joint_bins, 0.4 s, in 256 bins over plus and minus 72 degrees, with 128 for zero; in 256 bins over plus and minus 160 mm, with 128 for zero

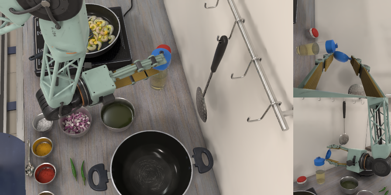R joints 14 54 142 -32 -99 97, 802 -16 225, 95 30 -9, 17 -23 96, 77. Torso joints 152. Camera 624 -666 1161, 12 49 -86, 98 -19 3

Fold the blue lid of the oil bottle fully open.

130 137 125 123 112 135 92 128
